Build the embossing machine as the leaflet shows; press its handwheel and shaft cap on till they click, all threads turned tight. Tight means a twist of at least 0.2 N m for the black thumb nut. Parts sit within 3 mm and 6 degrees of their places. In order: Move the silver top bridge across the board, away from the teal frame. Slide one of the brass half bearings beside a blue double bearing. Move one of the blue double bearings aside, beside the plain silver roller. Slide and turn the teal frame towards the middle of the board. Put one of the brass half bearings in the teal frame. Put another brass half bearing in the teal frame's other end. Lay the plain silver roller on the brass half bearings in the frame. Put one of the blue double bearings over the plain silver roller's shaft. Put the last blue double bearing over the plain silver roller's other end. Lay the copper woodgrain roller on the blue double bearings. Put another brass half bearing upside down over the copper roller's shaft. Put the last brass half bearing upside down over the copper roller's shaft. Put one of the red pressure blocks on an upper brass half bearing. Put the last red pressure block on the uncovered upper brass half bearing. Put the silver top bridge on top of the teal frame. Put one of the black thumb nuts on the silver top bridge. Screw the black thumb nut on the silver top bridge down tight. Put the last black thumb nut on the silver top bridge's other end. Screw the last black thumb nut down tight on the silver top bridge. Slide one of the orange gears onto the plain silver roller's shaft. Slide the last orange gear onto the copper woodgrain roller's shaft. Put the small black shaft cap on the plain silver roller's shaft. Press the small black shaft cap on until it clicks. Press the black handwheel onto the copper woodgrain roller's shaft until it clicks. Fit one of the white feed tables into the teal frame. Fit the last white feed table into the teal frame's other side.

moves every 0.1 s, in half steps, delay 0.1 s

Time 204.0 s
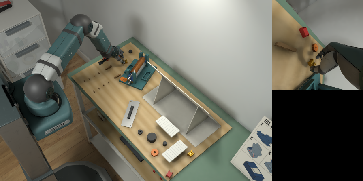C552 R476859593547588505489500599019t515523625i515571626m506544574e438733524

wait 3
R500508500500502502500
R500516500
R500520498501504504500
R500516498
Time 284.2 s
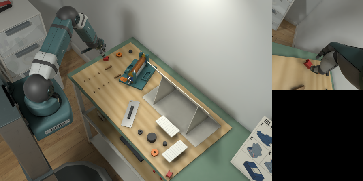C552 R447853600527596501495500600018t515524625i516570626m506543574e425725528

hold
hold
hold
R504514497
R506528499500502502500
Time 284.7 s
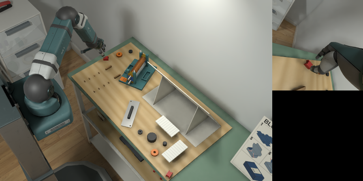C552 R446853601526596501495500600018t515524625i516570626m506543574e425725528

R508538499500504502500
R508538499500504502500
R506532499
R504524499
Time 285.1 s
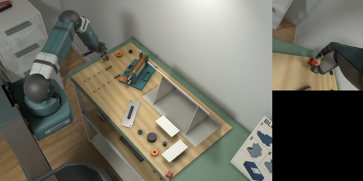C552 R448860600525597500498500600018t515524625i516570626m506543574e426731529

R502514500
hold
hold
Rt500506500i499495500
hold
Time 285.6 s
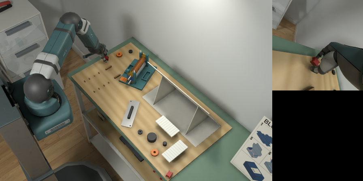C552 R448863600525597501498500600018t515523625i516570625m506543574e426735529

Rt500506500i500494500
Rt500506500i500494500
Rt500505500i501494500
Rt500502499i500498499
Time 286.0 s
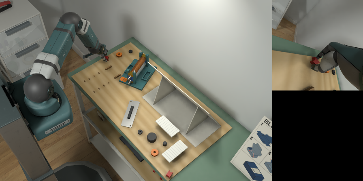C552 R448863600525597501498500600009t515530625i515564626m507543574e426735529

Rt501503499i501497499m500500499
Rm500500498
Rm500500497
Rt500503499i500497499
